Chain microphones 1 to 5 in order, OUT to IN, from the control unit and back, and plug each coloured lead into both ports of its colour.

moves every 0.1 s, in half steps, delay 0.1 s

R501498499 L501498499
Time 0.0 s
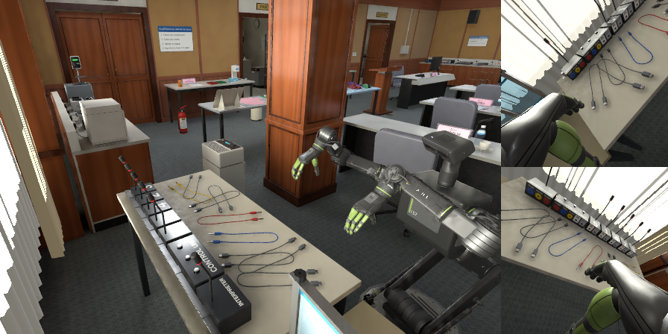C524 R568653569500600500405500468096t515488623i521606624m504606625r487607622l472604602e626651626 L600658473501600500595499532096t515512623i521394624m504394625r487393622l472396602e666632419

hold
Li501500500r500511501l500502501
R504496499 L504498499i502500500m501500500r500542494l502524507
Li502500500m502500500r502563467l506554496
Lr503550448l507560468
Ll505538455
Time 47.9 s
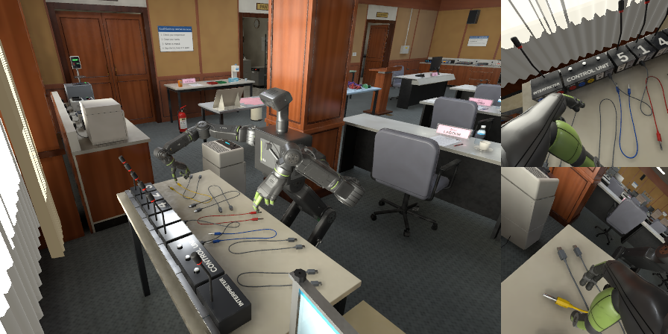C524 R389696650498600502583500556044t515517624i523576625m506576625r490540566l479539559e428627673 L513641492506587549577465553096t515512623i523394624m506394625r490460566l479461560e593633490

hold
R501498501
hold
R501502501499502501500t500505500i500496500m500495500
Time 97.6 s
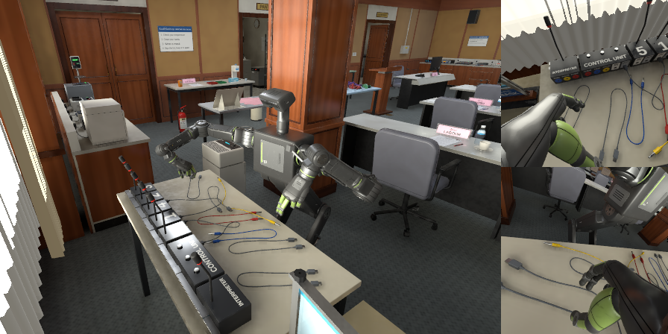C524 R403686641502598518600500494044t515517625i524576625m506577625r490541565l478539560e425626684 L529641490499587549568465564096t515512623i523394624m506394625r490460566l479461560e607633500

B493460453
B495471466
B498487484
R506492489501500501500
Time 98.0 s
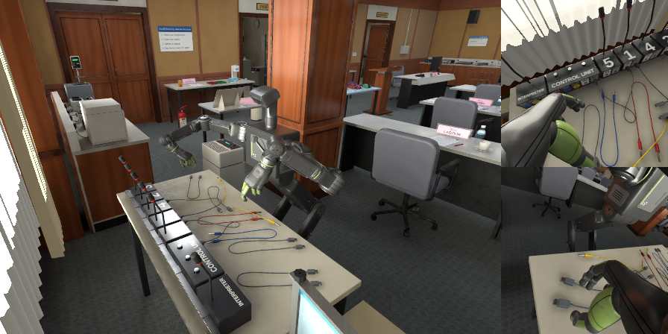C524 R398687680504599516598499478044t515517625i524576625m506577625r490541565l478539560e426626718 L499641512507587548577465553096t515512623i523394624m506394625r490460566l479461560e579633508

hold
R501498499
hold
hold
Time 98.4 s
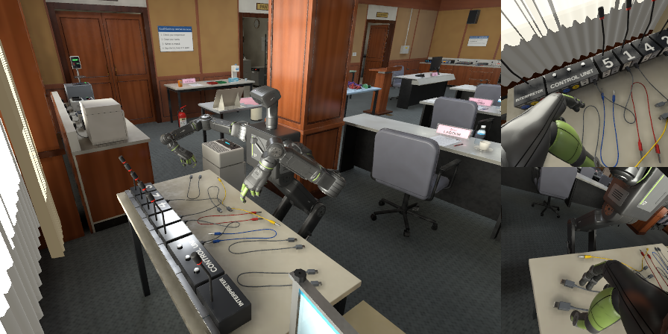C524 R399686677504598517598500479044t515517625i524576625m506577625r490541565l478539560e426626717 L501642509506587549577464553096t515512623i523394624m506394625r490460566l479461560e580633508

hold
hold
hold
R506522497
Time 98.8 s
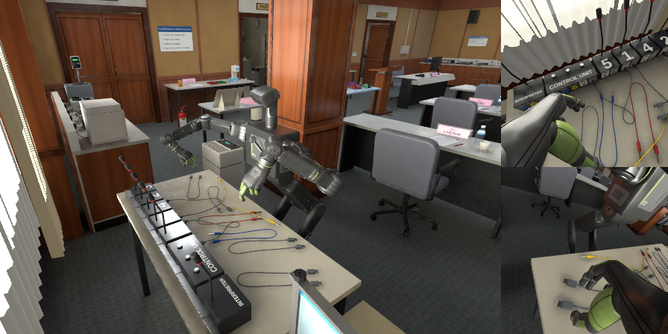C524 R398686679504598517598500478044t515517625i524576625m506577625r490541565l478539560e426626717 L500641511507587549577465553096t515512623i523394624m506394625r490460566l479461560e579633508

R506546497499500501500
R507552499
R504540499499500501500
R504522499
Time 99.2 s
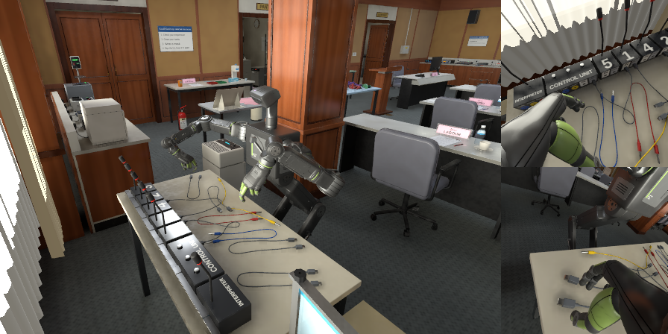C524 R399694678504599517598500478044t515517625i524576625m506577625r490541565l478539560e426628717 L500641510507587549577465553096t515512623i523394624m506394625r490460566l479461560e579633508

hold
R503498500499500501500
hold
R501500501t500505500i500495500m500496501
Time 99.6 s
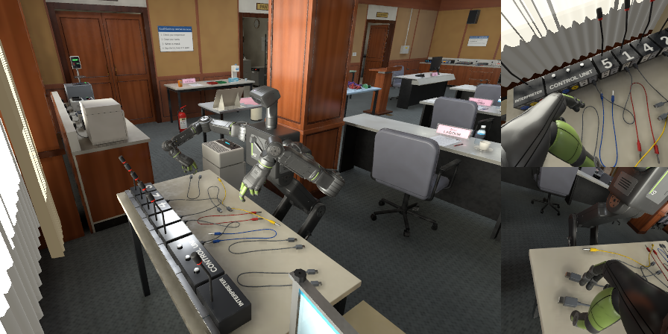C524 R399697678503599516598501478044t515517625i524576625m506577625r490541565l478539560e425629716 L500641510507587549577465553096t515512623i523394624m506394625r490460566l479461560e579633508

R503512500500494500500
R504528501499490501500t500505500i500495500m500495500
R504534501499490501500t500505500i500495500m500494500
R504532501t500504500i500495500m501494500
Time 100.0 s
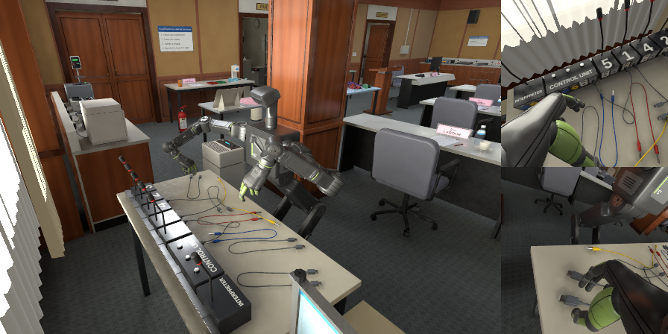C524 R399701678502599516598501482035t515522625i524571625m506573626r490541565l478539560e425630716 L500641510507587549577465553096t515512623i523394624m506394625r490460566l479461560e579633508

R503522500500498500500t500505500i500495500m501495500
R501512501t500505500i500495500m500494500
R501504501t500505500i500495500m500494500
Rt499505500i500495500m500494500
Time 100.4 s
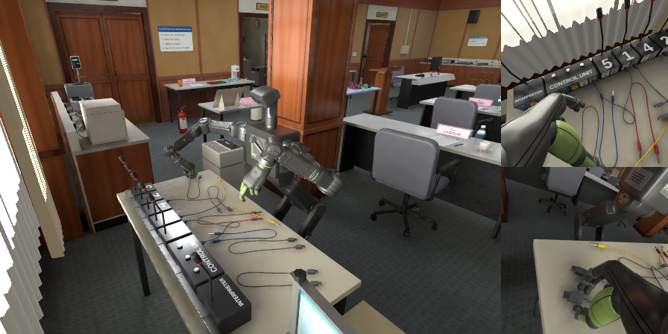C524 R399706678501599516599501485023t516527625i524565625m507566626r490541565l478539560e424631714 L500641510507587549577465553096t515512623i523394624m506394625r490460566l479461560e579633508

Rt499505500i500495500m500494500
Rt500505500i500495500m500494500
Ri500494500m500497500
Rt500504499i499498500m500498499
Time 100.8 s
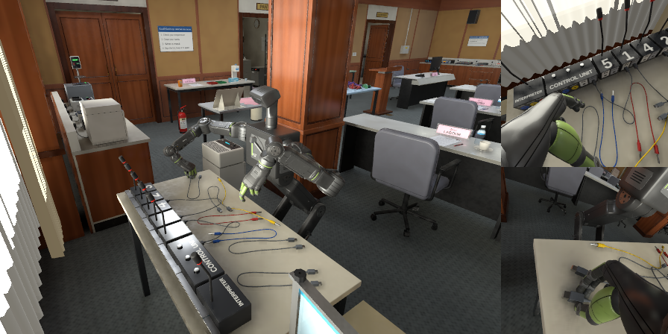C524 R400706678501599516599501485012t515532625i524559626m507559626r490541565l478539560e424631714 L500641510507587549577465553096t515512623i523394624m506394625r490460566l479461560e579633508

Rt501511496i499496498m499495497r500500499l501500499
Rt502518494i498493497m499492496r500500497l501500497
Rt502519493i498492496m499492496
Ri498491497m500491496r500500497l501500497
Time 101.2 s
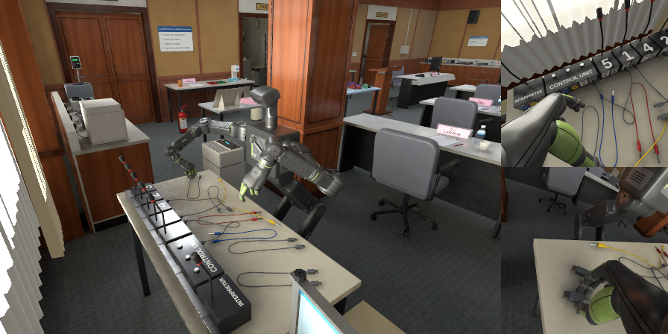C524 R399706678501599516599501485010t515534624i524559626m506558625r490541564l479539558e424631714 L500641510507587549577465553096t515512623i523394624m506394625r490460566l479461560e579633508

R501494499r500500497l501500497
R501476490500498500500
R502458479500492500500r500500497l500500498
R500450466500472500500
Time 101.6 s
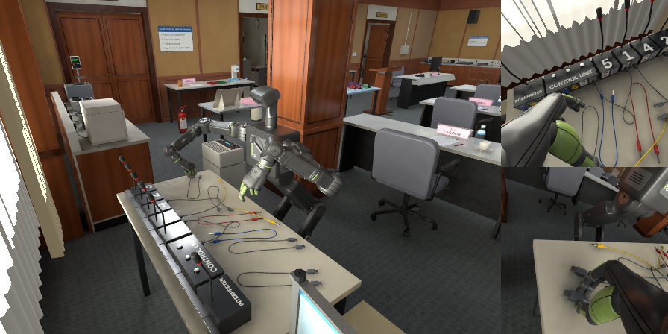C524 R399704677501599516599501485009t515534624i524559626m507558625r490540560l480539555e424631714 L500641510507587549577465553096t515512623i523394624m506394625r490460566l479461560e579633508

R502452459500450497500r500501497l500501498e478476457
R500458449501438496500
R502466442501434496500
R503478438501434496500r499501499l500501499
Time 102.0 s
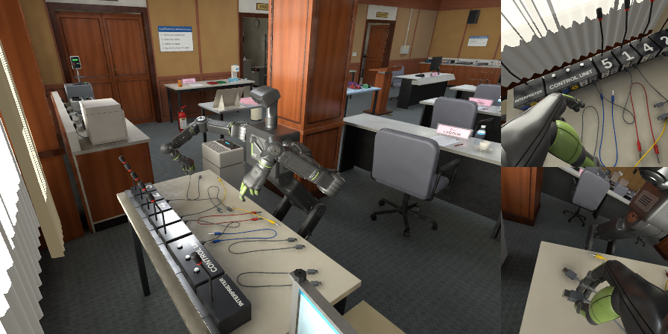C524 R399694668497599516598500518009t515534624i524559626m507558625r490541557l479540552e420626706 L500641510507587549577465553096t515512623i523394624m506394625r490460566l479461560e579633508

R502486436500434497500e475482423
R500492435501434499500e479476419
R502496436503436497500r500501499l500501499e485480422
R503498435503434497500e489484424
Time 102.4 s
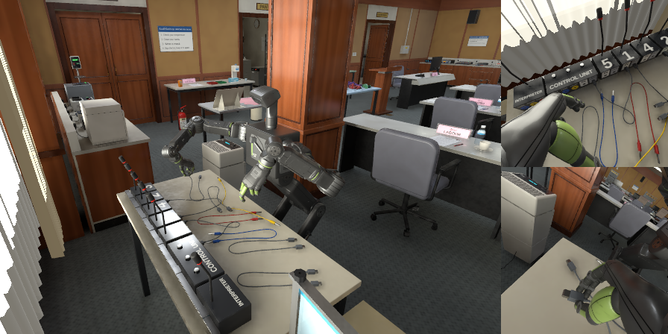C524 R399691654492599515578497563009t515535624i524559626m507558625r490542557l478541552e415622691 L500641510507587549577465553096t515512623i523394624m506394625r490460566l479461560e579633508

R502500436501436499500e495474424
R500500435501436499500e499474428
R499500436501434499500e502482434
R499504436503434500500e503492441
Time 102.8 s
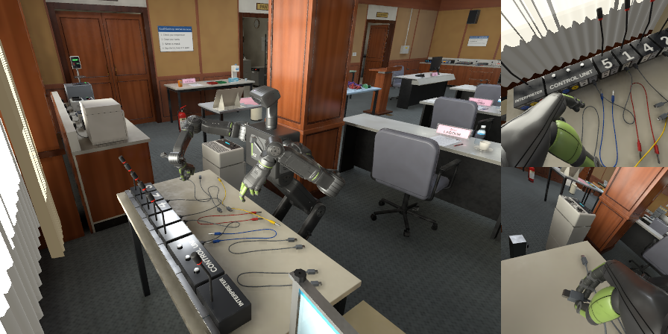C524 R400691637486598511533494594009t515535624i524559626m507558625r490542556l478542551e414617671 L500641510507587549577465553096t515512623i523394624m506394625r490460566l479461560e580633508

R495506438503436500500
R492512441503436500500
R488516442503438500500
R485520448501452499500
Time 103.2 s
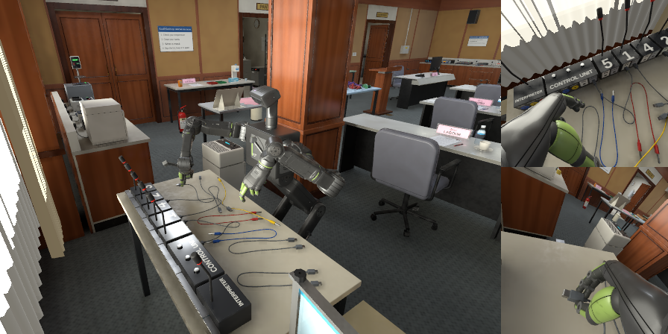C524 R398693625482598506490492599009t515535624i524559626m507558625r490542556l478542551e415617662 L500641510507587549577465553096t515512623i523394624m506394625r490460566l479461560e580633508

R483522455500468500500
R482522465499484501500
R486518474
R493510487
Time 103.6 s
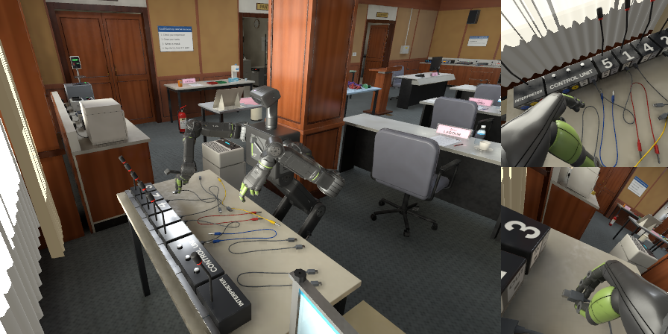C524 R395698614481598503464490593009t515535624i524559626m507558625r490542556l478542551e416619654 L500641510507587549577465553096t515512623i523394624m506394625r490460566l479461560e580633508

R497502497
hold
hold
hold
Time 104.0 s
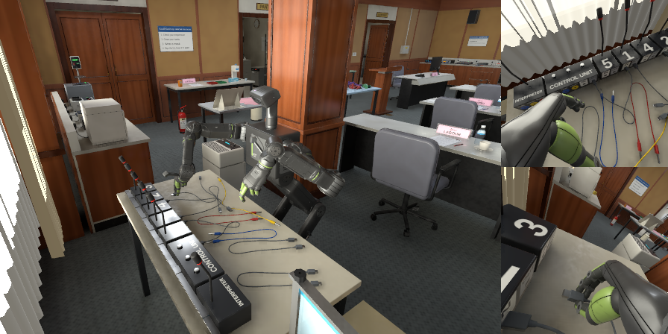C524 R394699612480598502464491593009t515535624i524559626m507558625r490542556l478542551e417620652 L500641510507587549577465553096t515512623i523394624m506394625r490460566l479461560e580633508

hold
R501498504
R500498506
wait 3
R486496491499498499500
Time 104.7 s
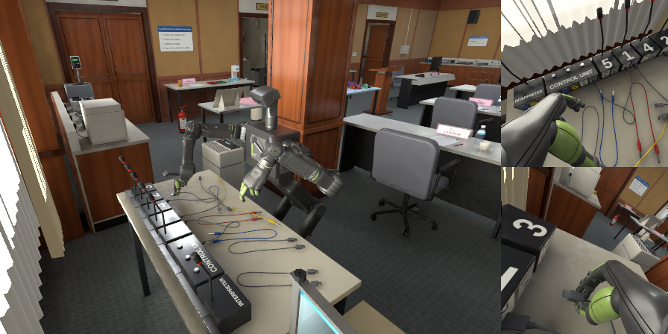C524 R393699612480598502464491593009t515535624i524559626m507558625r490542556l478542551e417620653 L500641510507587549577465553096t515512623i523394624m506394625r490460566l479461560e580633508

R469496480
R458496474497500497500
R455498471
R462498476499500499500
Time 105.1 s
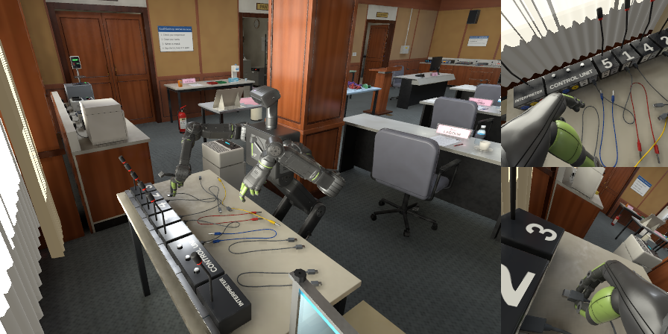C524 R388699608482598501464492593009t515535624i524559626m507558625r490542556l478542551e417621650 L500641510507587549577465553096t515512623i523394624m506394625r490460566l479461560e580633508

R470498481
R482498490
R490498496
R493498499
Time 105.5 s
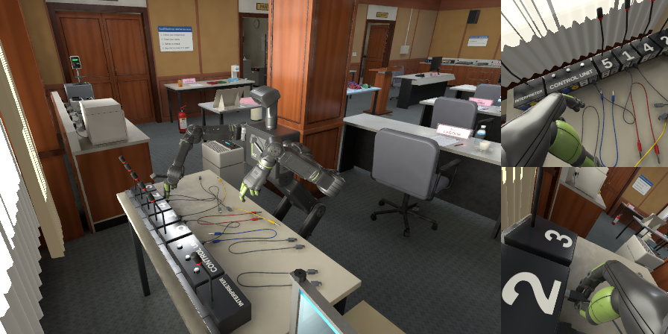C524 R381699603483598501464493593009t515535624i524559626m507558625r490542556l478542551e419624645 L500641510507587549577465553096t515512623i523394624m506394625r490460566l479461560e580633508

R493498499
R493498499
R494498497
hold
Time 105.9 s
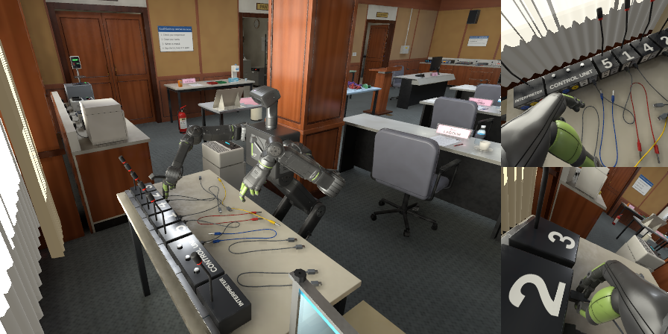C524 R379699603483598501464492593009t515535624i524559626m507558625r490542556l478542551e419624644 L500641510507587549577465553096t515512623i523394624m506394625r490460566l479461560e580633508

hold
R496496499t502521493i498488496m499489495
R494496497t503530486i497483493m499485492
R490498493t504532485i497482492m499484491
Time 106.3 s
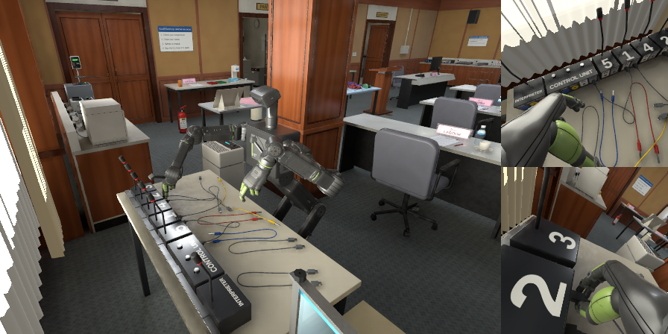C524 R379699602483599501464492593009t515535624i524559626m506558626r490542556l478542551e419625644 L500641510507587549577465553096t515512623i523394624m506394625r490460566l479461560e579633508

R487498487t504532484m498483491r500501500
R487496484t504532485
R485496482
R483498483
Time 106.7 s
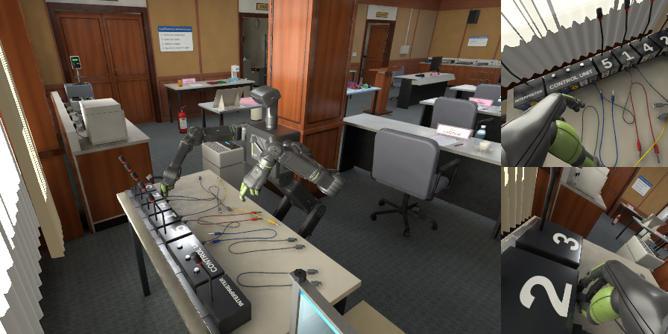C524 R377699601483599502464492593007t511536624i526559626m500557625r490543556l478542551e420626641 L500641510507587549577465553096t515512623i523394624m506394625r490460566l479461560e579633508

R480496480
R482496481
R489498483
R492498483
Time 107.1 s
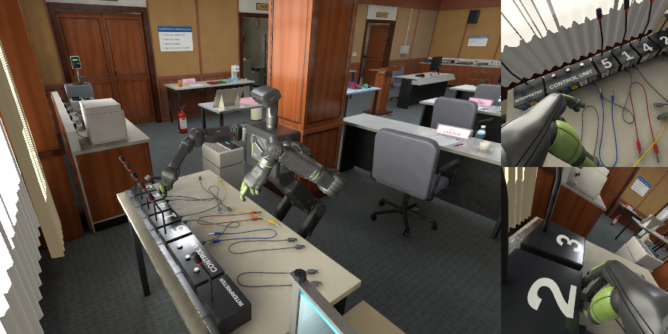C524 R376699600483599503465492593007t509538623i526560626m499560626r490543556l478542551e421627639 L501641511506587549577465553096t515512623i523394624m506394625r490460566l479461560e579633508

R494500486
R501500499
R508498511
R513498513
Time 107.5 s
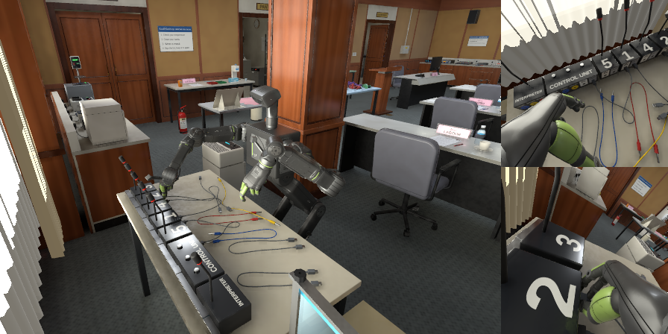C524 R376699600482598501464492593007t511538623i526560626m500559626r490543556l478542551e420626641 L500641510507587549577465553096t515512623i523394624m506394625r490460566l479461560e579633508

R514498511
R513498510
hold
hold
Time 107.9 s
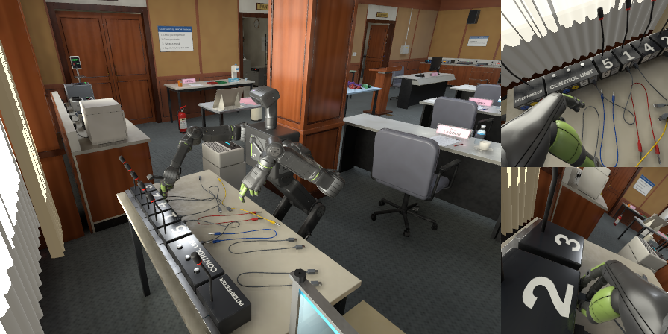C524 R377699601482598501463493593007t513537624i527560626m500558625r490543556l478542551e419625643 L500641510507587549577465553096t515512623i523394624m506394625r490460566l479461560e580633508

hold
R504498504i494482493
R500498500t504520491i495489496m505490495r500499502l500499501
R500498500t502499499i497504499m506506499r500497504l501499503
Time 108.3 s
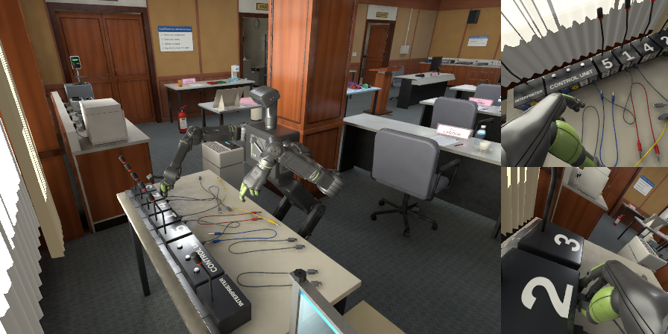C524 R377699601482598501463493593007t513536624i526559626m500558625r490543556l478542551e420625643 L500641510507587549577465553096t515512623i523394624m506394625r490460566l479461560e580633508

R501494501t502483501i500514500m505517500r500498506l501498507
R507472510t501480501i501516500m502519501l500499504
R517450520500504500500t500482501i500513500m501515501r500500503
R529442541500526500500t500493500i499505500m500505500r500500502l500500502
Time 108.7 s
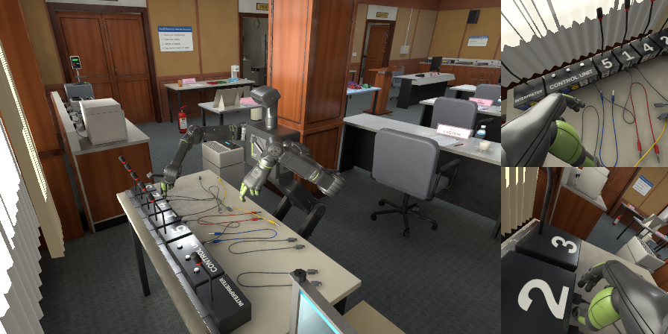C524 R379693602482598501464492593043t515518625i525576626m506577626r490541562l478540556e419621645 L500641510507587549577465553096t515512623i523394624m506394625r490460566l479461560e580633508

R539446562499550499500t500499500r500500502
R543466578497566500500m500499500r500500502e488482542
R542486588497576500500m500499500r500500502l500500501e487492549
R540496592497580500500e488490556
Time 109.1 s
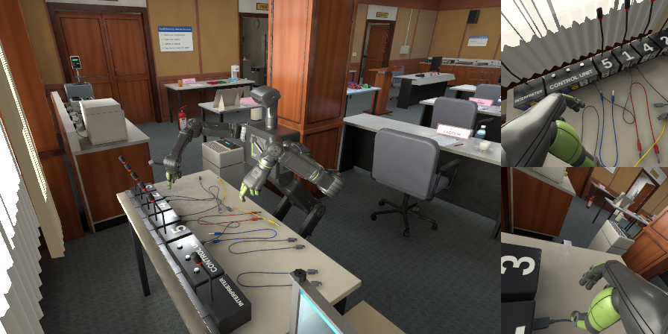C524 R386686615484598506501494600045t515517625i524577626m506577625r490541565l478540558e417617652 L500641510507587549577465553096t515512623i523394624m506394625r490460566l479461560e580633508

R540498592499582501500e490492566
R543498592499582501500l501499501e491496579
R540498592499580501500
R542498594499580501500
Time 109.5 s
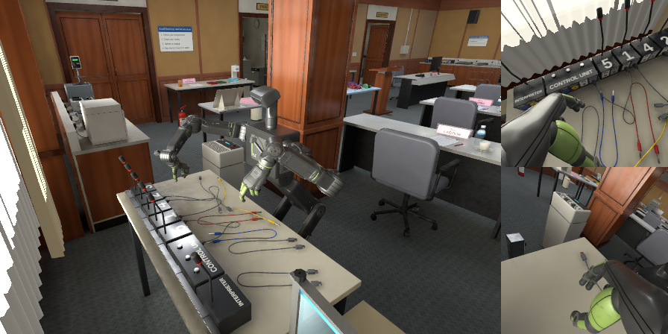C524 R395686635488599512558497582045t515517625i524577626m506577625r490541566l479539559e415615667 L500641510507587549577465553096t515512623i523394624m506394625r490460566l479461560e579633508

R540500592499580501500
R540500592499582501500
R539502591500580503500
R540510589500578503500
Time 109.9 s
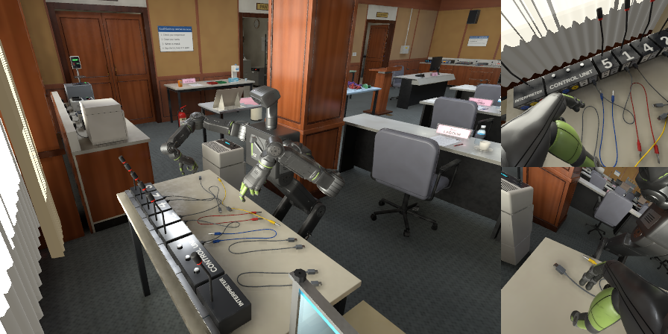C524 R404686654495599516594499534045t515517625i524577626m506577625r490541566l479539560e416617692 L500641510507587549577465553096t515512623i523394624m506394625r490460566l479461560e580633508

R539520585501576501500
R533532574501564501500
R528538560501548501500
R521536544500526500500
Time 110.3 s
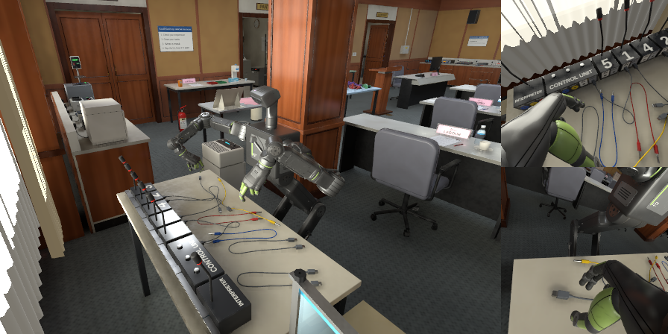C524 R411692672502599516599501483045t515517625i524577626m506577625r490541566l479539560e426622717 L500641510507587549577465553096t515512623i523394624m506394625r490460566l479461560e579633508

R514528528500508500500
R507516513
R503504503
hold
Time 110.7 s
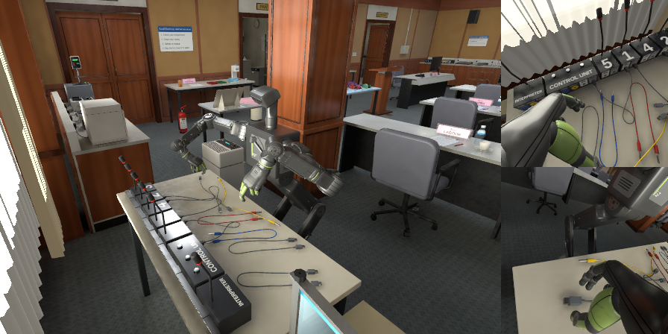C524 R413697677503599516597501476045t515517625i524577626m506577625r490541566l479539560e431626724 L500641510507587549577465553096t515512623i523394624m506394625r490460566l479461560e579633508

hold
hold
hold
R501498499
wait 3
R507504496500484500500
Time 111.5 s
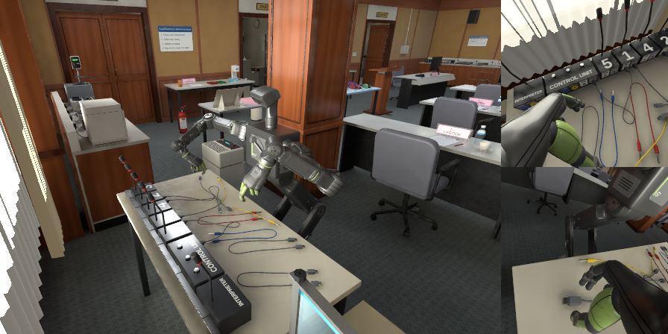C524 R414697676503599516597501476045t515517625i524577626m506577625r490541566l479539560e431626724 L500641510507587549577465553096t515512623i523394624m506394625r490460566l479461560e579633508

R511510492500468500500
R510510490500468500500
R507508493500474500500
R506504497499484501500
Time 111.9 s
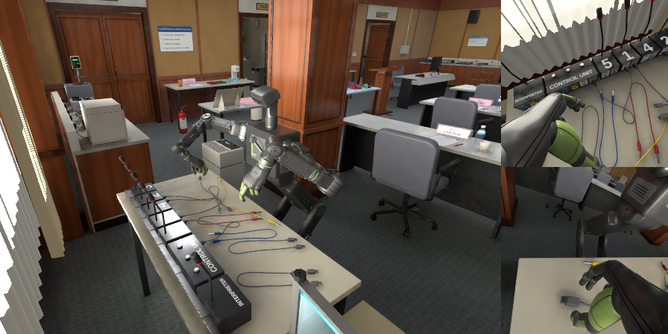C524 R415699675500599517600501496045t515517625i524577626m506577625r490541566l479539560e428625720 L500641510507587549577465553096t515512623i523394624m506394625r490460566l479461560e579633508

hold
hold
R501510501t500505500i500494500m500495500
R501522501
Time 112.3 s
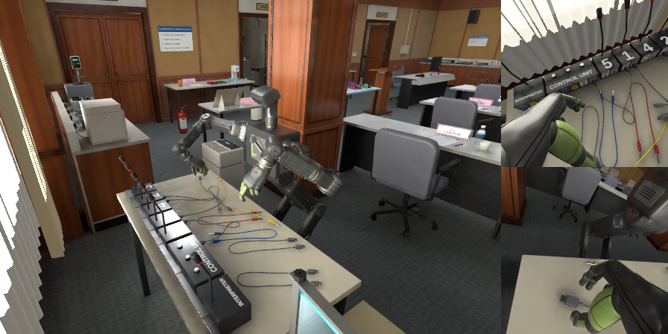C524 R415700674499599516600501500044t515517625i524576626m506577625r490541566l479539560e428625720 L500641510507587549577465553096t515512623i523394624m506394625r490460566l479461560e579633508

R501526501501500499500t500505500i500493500m500495500
R500524500t500505500i500493500m500495500
R500516500t500504500i500493500m500495500e499514501
R501508501t500505500i500493500m500495500
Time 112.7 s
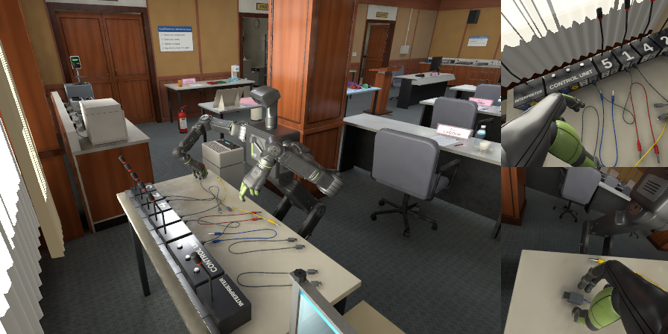C524 R415706674499599517600501500028t515524625i524566626m506568625r490541566l479539560e426628718 L500641510507587549577465553096t515512623i523394624m506394625r490460566l479461560e579633508

Rt500505500i500493500m500495500
R501500501t500505500i500493500m500495500
Rt500505500i500493500m500495500
Rt500505500i500493500m500495500
